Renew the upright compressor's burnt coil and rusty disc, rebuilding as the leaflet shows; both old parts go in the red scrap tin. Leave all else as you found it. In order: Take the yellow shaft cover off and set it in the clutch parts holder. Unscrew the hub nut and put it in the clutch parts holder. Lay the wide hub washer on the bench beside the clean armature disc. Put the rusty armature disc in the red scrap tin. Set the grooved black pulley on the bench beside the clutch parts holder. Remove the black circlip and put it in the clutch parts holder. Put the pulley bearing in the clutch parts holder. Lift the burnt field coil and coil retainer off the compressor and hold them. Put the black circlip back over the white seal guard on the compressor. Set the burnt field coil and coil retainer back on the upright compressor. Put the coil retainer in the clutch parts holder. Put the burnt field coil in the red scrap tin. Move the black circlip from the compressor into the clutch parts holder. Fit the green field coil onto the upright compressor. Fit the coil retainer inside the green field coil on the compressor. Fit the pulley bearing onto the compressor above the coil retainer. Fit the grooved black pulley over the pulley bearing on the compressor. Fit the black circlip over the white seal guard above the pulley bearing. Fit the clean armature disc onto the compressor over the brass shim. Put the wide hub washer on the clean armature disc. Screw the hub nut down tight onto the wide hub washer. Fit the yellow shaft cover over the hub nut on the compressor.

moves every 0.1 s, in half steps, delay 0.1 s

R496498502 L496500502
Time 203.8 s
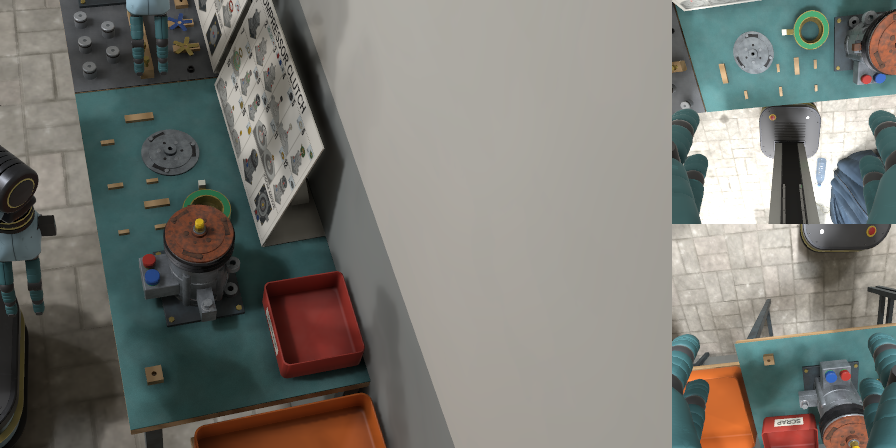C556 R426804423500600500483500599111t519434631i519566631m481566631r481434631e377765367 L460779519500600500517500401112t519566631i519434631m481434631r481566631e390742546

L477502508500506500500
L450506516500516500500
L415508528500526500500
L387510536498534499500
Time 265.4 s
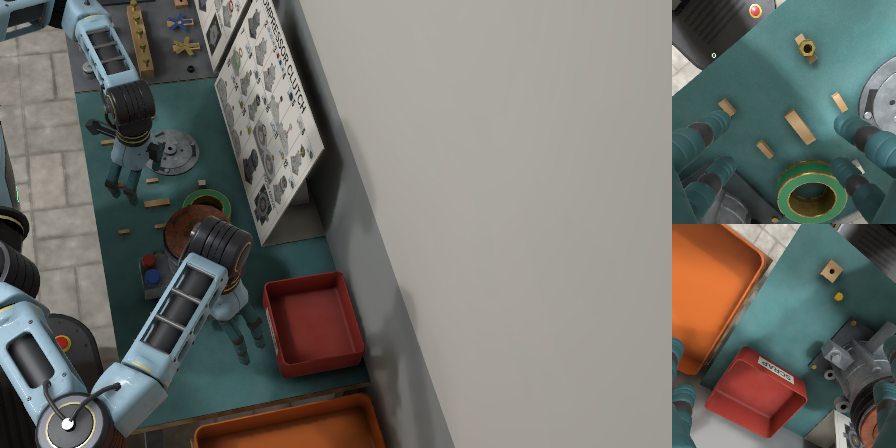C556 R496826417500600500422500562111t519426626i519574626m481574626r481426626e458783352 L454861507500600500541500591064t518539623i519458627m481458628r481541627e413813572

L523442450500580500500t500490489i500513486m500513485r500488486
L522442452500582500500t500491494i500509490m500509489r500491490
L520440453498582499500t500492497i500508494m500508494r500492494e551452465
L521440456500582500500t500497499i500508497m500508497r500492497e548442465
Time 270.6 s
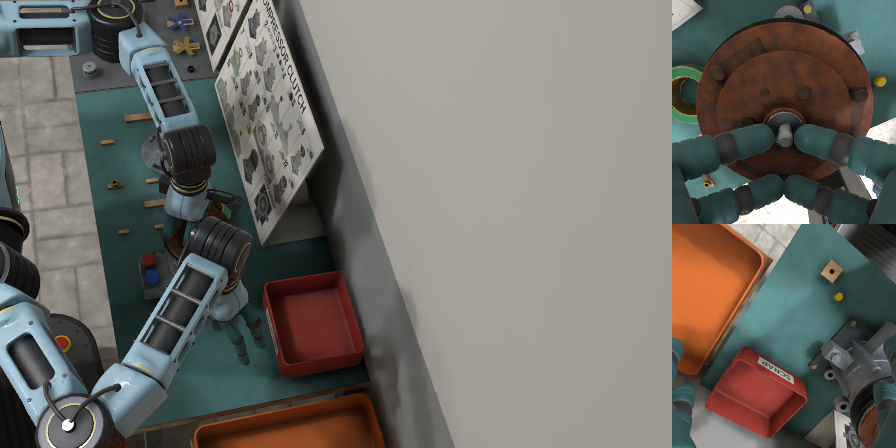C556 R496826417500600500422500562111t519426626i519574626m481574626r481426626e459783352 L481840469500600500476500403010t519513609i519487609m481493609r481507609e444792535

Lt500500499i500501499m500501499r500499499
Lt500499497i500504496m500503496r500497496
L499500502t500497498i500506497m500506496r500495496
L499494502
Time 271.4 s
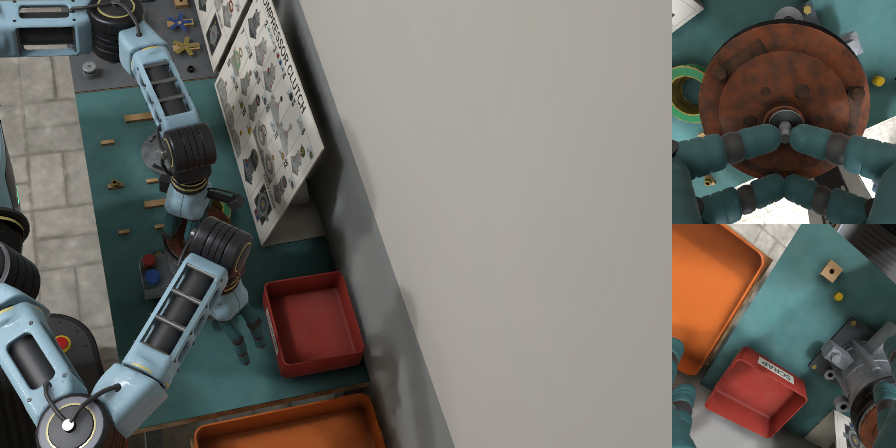C556 R496826417500600500422500562111t519426626i519574626m481574626r481426626e459783352 L481839469500600500476500403004t519511608i519490609m481494609r481506609e444791535

Lt500499499i500501499m500503498
hold
Lt500500501m500504498
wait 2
L496498502500502500500t500502500i500497500m500500498r500500498
Lt500507500i500493501m500492499r500508499
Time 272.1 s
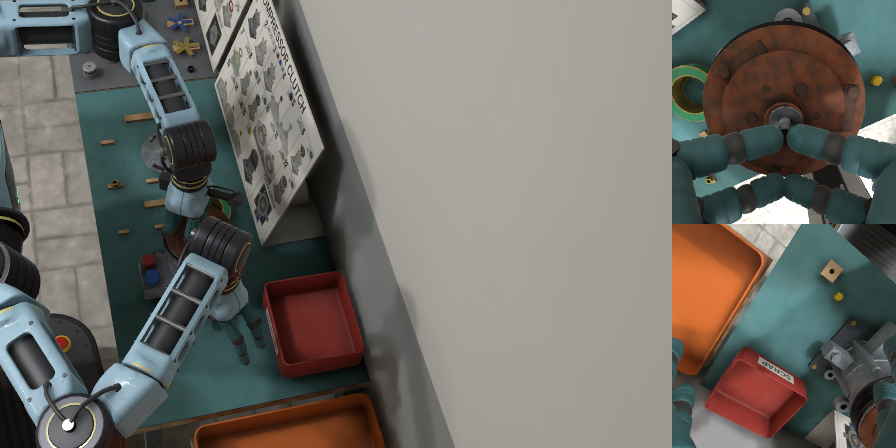C556 R496826417500600500422500562111t519426626i519574626m481574626r481426626e459783352 L481837469500600500476500403002t519510608i519491607m481494610r481506610e444791535

L498498503500500500500t500510501i500490502m500487500r500513500
Li500491502m500488500r500512500
Li500494501
L497502500
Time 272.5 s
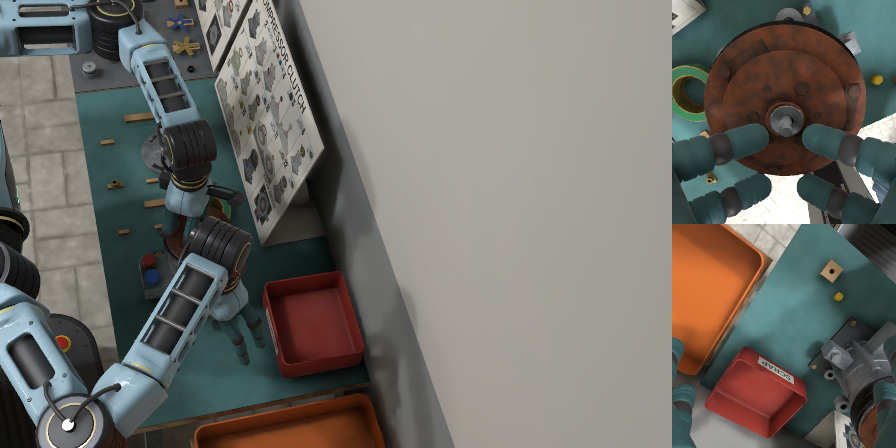C556 R496826417500600500422500562111t519426626i519574626m481574626r481426626e459783352 L481837469500600500476500403020t519519609i519482609m481483610r481517609e444790535

L497510500
L497518500
L497516500
hold
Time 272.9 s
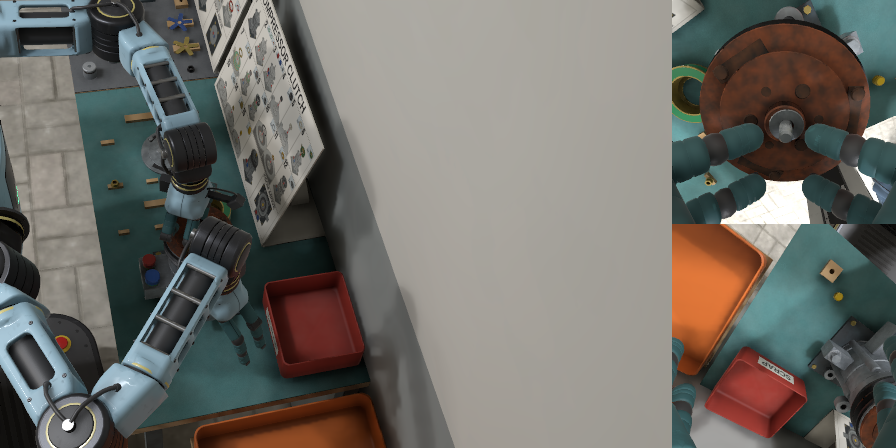C556 R496826417500600500422500562111t519426626i519574626m481574626r481426626e459783352 L481840469500600500476500403023t519519609i519480609m481481609r481520609e444792535

hold
hold
Lt500495500i500505500m500505500r500495500
L496498499
Lt500495500i500505500m500505500r500495500
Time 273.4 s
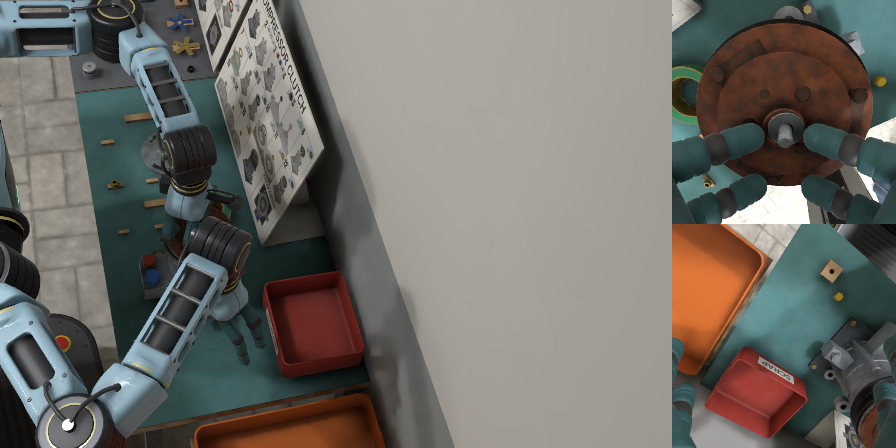C556 R496826417500600500422500562111t519426626i519574626m481574626r481426626e459783352 L481840469500600500476500403019t519517609i519482609m481483609r481518609e444792535

Lt500495500i500505500m500505500r500495500
Lt500495500i500505500m500505500r500495500
Lt500495500i500505500m500505500r500495500
Lt500500499i500501500m500505500r500495500
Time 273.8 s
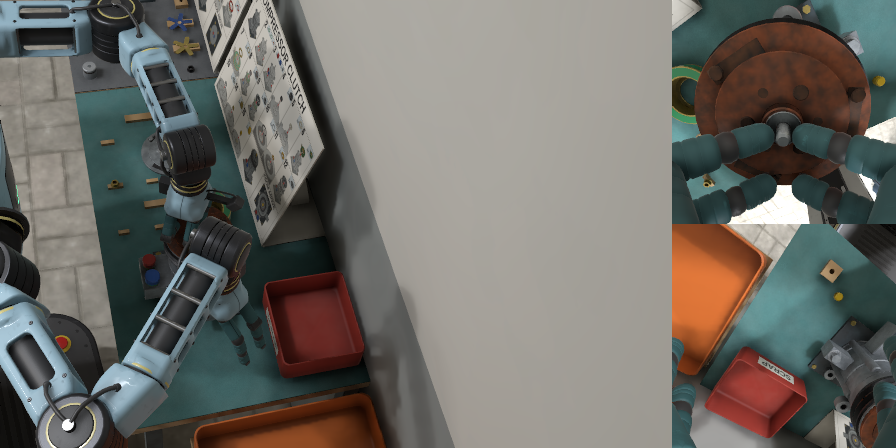C556 R496826417500600500422500562111t519426626i519574626m481574626r481426626e459783352 L481840468500600500476500403010t519512610i519486610m481489609r481511609e444792535

Lt500500499m500505500r500495500
Lm500505500r500495500
Li500502499m500500499r500499500
Lt500497498i500504497m500502498r500499498
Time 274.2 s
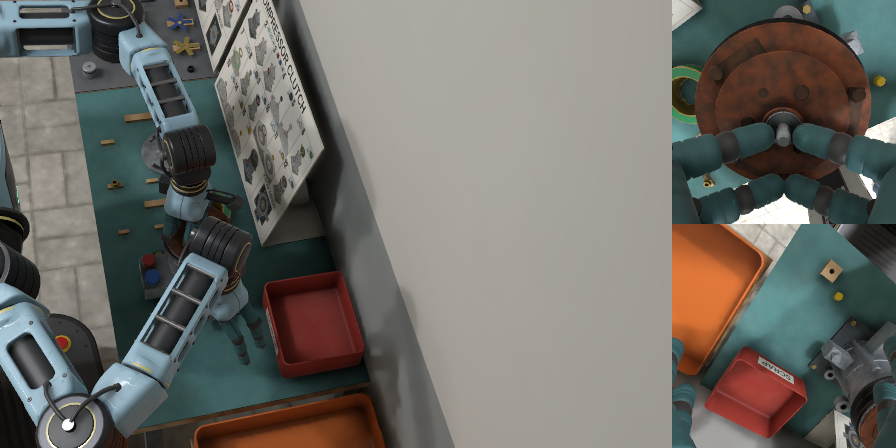C556 R496826417500600500422500562111t519426626i519574626m481574626r481426626e459783352 L481840469500600500476500403010t519513610i519487610m481493610r481507609e444792535

L497500500t500496498i500505497m500503497r500498497
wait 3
L497498500
L497494500
L497492500
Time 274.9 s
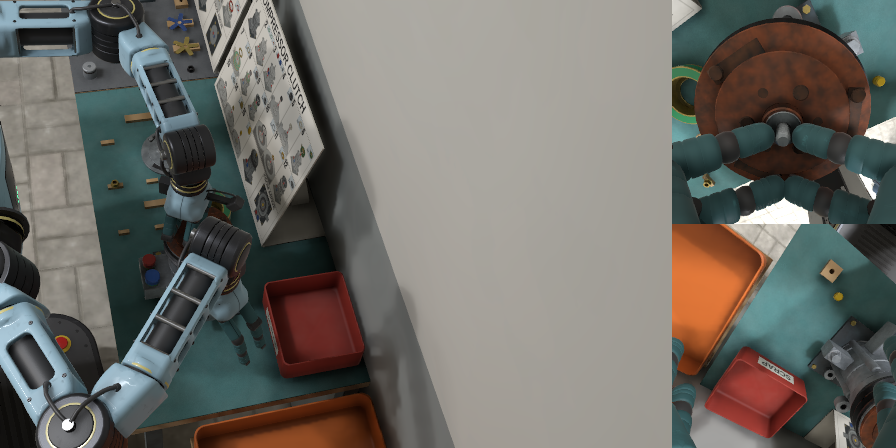C556 R496826417500600500422500562111t519426626i519574626m481574626r481426626e459783352 L481840468500600500476500403010t519512610i519487610m481494608r481507608e444792535

L498486503
L498484503
L498486503
L497492500
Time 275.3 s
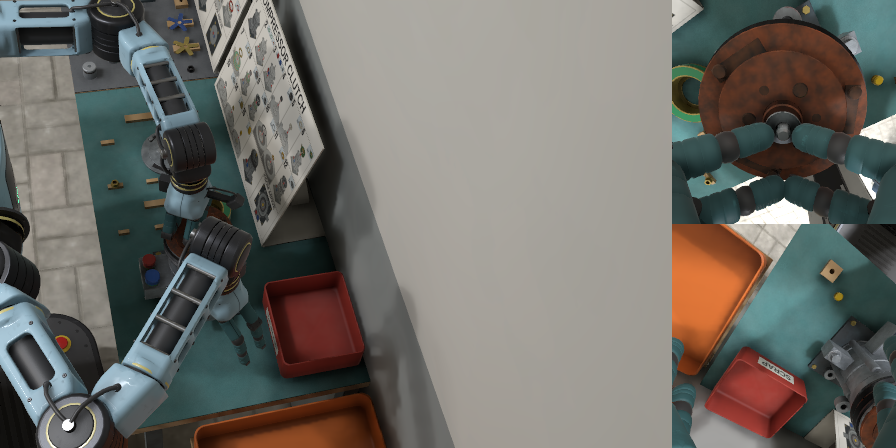C556 R496826417500600500422500562111t519426626i519574626m481574626r481426626e459783352 L481838469500600500476500403010t519512610i519486610m481494608r481507608e444791535

hold
hold
hold
L498472503
R497500508 L496446509
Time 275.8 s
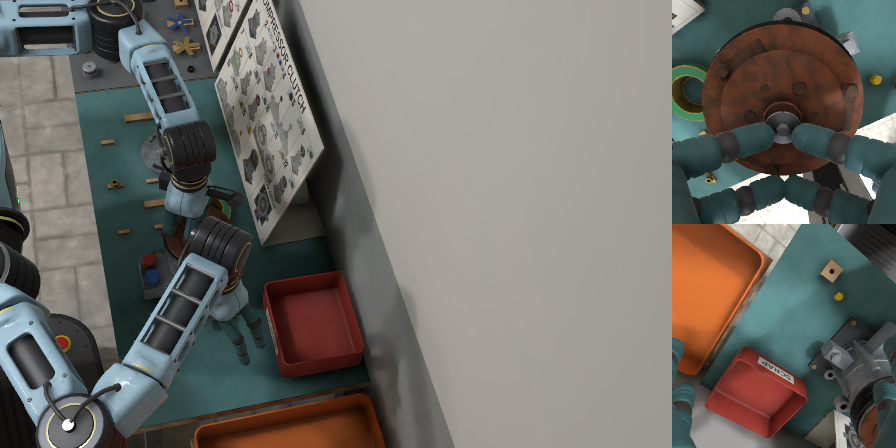C556 R496826417500600500422500562111t519426626i519574626m481574626r481426626e459783352 L481837469500600500476500403010t519512610i519486610m481494608r481507608e444790535

R490506542 L492440529500496500500
R482512582 L489458554500492500500
R474514614 L487494586500488500500
R472516624 L483524608500484500500
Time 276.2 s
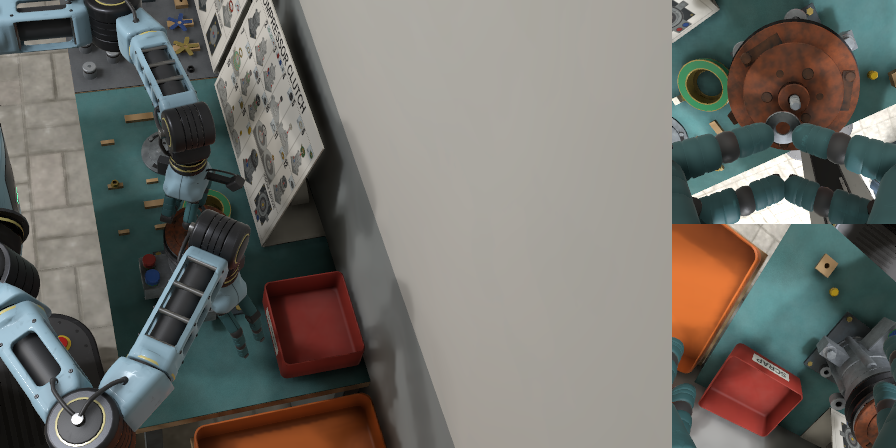C556 R495827425500600500422500562111t519426626i519574626m481574626r481426626e466780358 L480828474500600500479500402010t519512610i519486610m481494608r481507608e442787542

R472516624e571470584 L480544620500482500500
R471518621e565470592 L479552622500482500500
R473518620 L479556622502482501500
R472520617 L480558620502482501500
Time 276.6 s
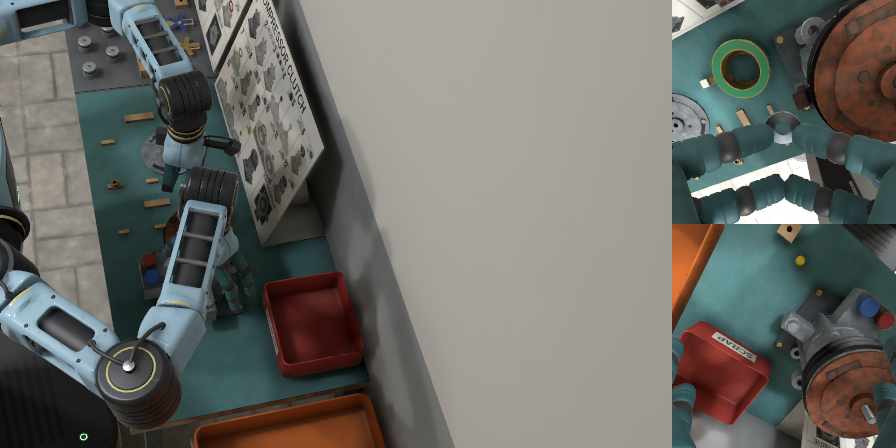C556 R491830444500600499422501562111t519426626i519574626m481574626r481426626e475776370 L477835492501600499488500401010t519512610i519486610m481494608r481507608e435790555

R476524608 L480558620500484503500
R479530590 L481558621502484501500
R484538562 L480558620502482501500
R490540535 L480558620502482501500
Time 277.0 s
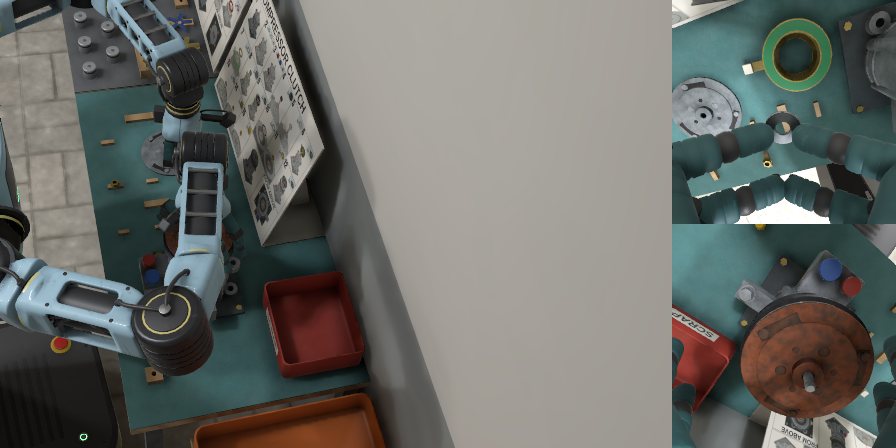C556 R487835463500600499422501562111t519426626i519574626m481574626r481426626e483774387 L474845513500600499498499400010t519512610i519486610m481494608r481507608e423795570

R495530514 L480556620500482500500
L481556618500482500500
L481556618501482498500
L483558619503482500500
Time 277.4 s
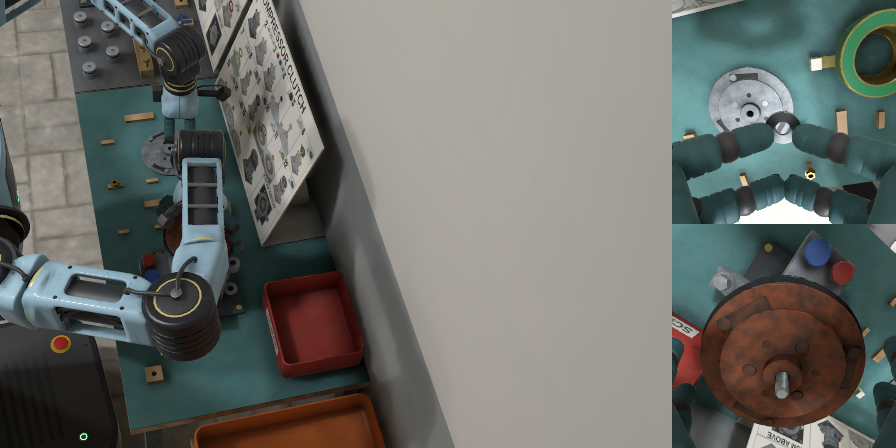C556 R486840468500600500422500562111t519426626i519574626m481574626r481426626e485776392 L471855535500600499509499400010t519512610i519486610m481494608r481507608e408799579

L481558621503484500500
L481558618502484501500
L483558612500484500500
L483564601501484498500
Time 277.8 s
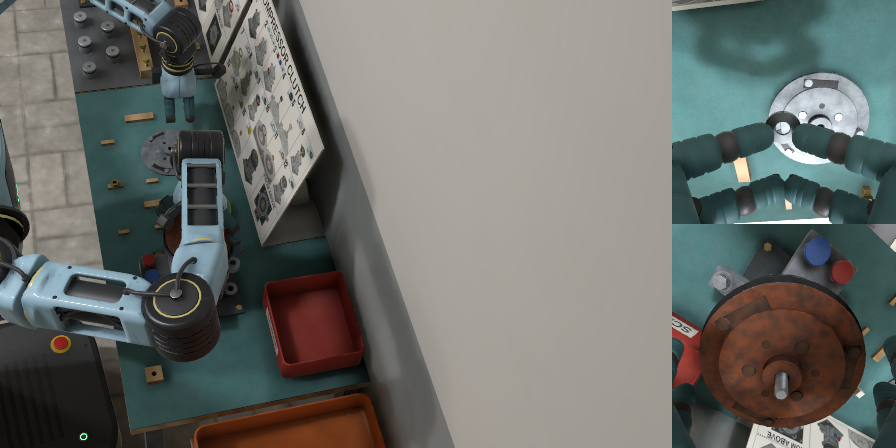C556 R486840468500600500422500562111t519426626i519574626m481574626r481426626e485776392 L467866556500600500520500402010t519512610i519486610m481494608r481507608e397801584

L488570577501488498500
L492576550503492500500
L496572524
L497562508
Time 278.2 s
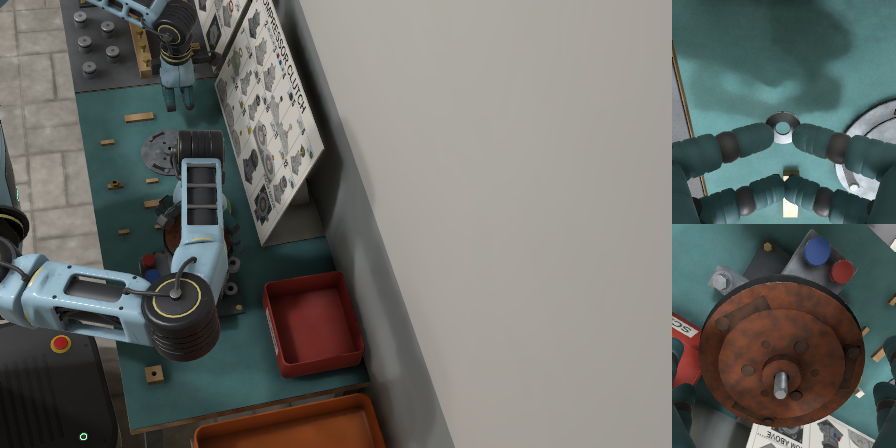C556 R485840468500600500422500562111t519426626i519574626m481574626r481426626e485776392 L465880572499600499528500404010t519512610i519486610m481494608r481507608e393804584

L500538497
hold
hold
hold
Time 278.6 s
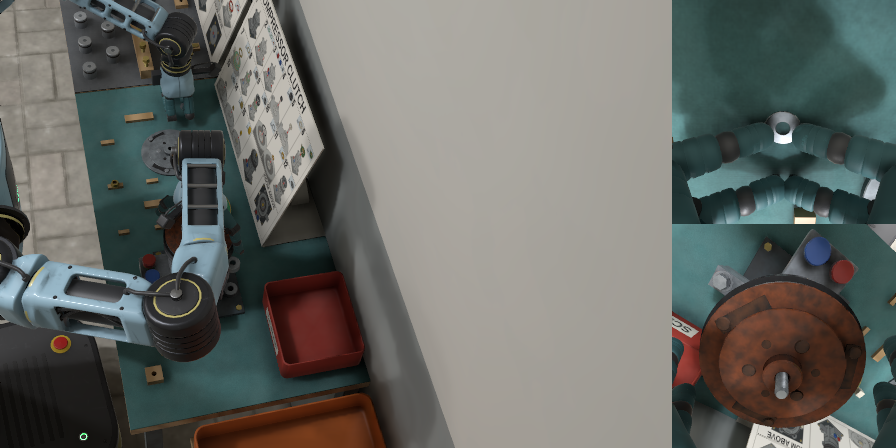C556 R486840468500600500422500562111t519426626i519574626m481574626r481426626e485776392 L465887572499600500528500404010t519512610i519486610m481494608r481507608e393806583

hold
L498500499
hold
R498500496
hold
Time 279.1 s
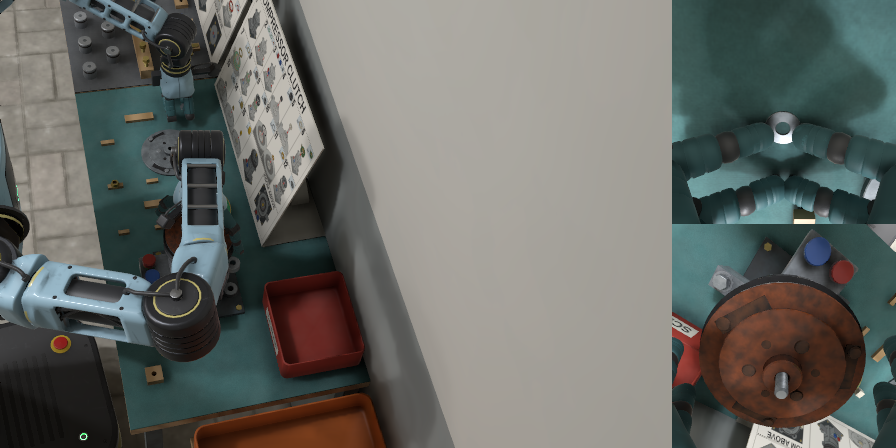C556 R486840468500600500422500562111t519426626i519574626m481574626r481426626e485776392 L465887572500600500528500404010t519512610i519486610m481494608r481507608e393806583

hold
R500500497
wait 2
Rt500511505i500490505m500488505r500510505 Lt500498498i500503498m500501499r500499499
R498502499 L498502499t500501500i500501500m500500501r500500501
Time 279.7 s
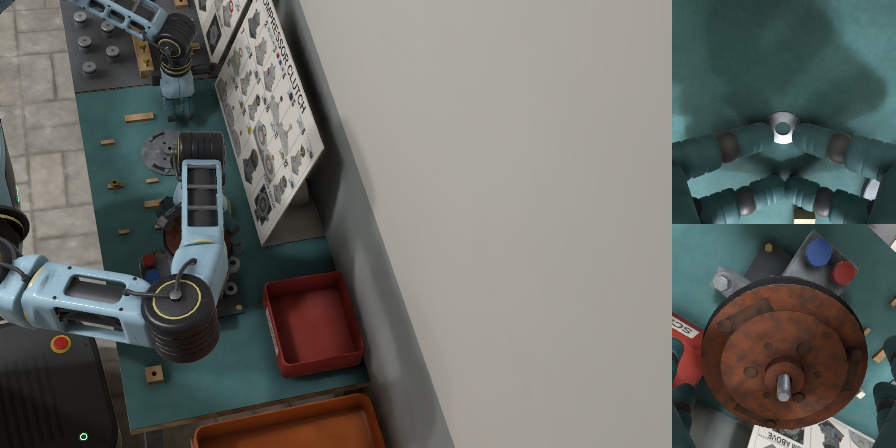C556 R486840468500600500422500562111t519426626i519574626m481574626r481426626e485776391 L465887572500600500528500404010t519512610i519486610m481494608r481507608e393806583

R498502499500498500500t500510504i500490504m500489504r500510504 Lt500502500i500498500m500498500r500502500
Rt500508502i500491502m500491502r500509502 L500498497t500504500i500495500m500496500r500504500
R500500497i500493501r500507501 L499474492500502500500t500511500i500488500m500486500r500513500
Rt500501500i500497500m500499500r500501500 L499448484500504500500t500515501i500483501m500482501r500516501
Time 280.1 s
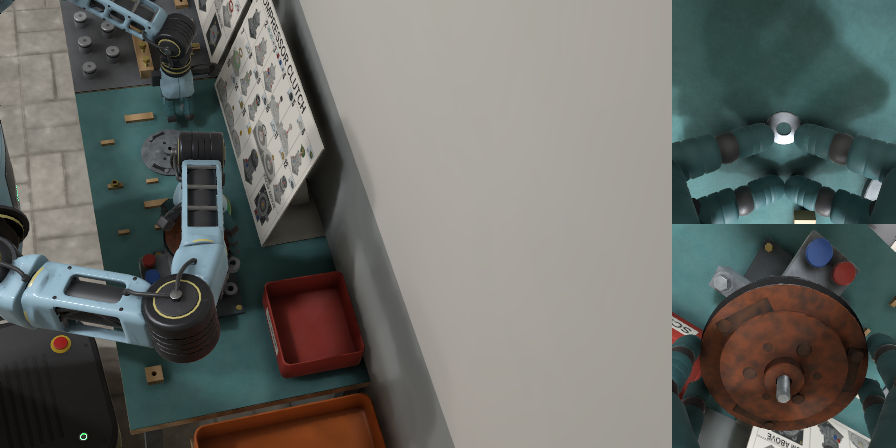C556 R486841468500600500421500561110t519437631i519563631m481563631r481436631e485776392 L465887572500600500528500404012t519514609i519486609m481492609r481509608e393806583

Rt500506502i500490503m500489503r500510503 L500424468500508500500t500510500i500490500r500514501
L501416450500512500500t500504500i500496500m500491501
L501414428500518500500r500504501
Rt500507502i500490503m500489503r500510503 L503412415500522500500i500500499
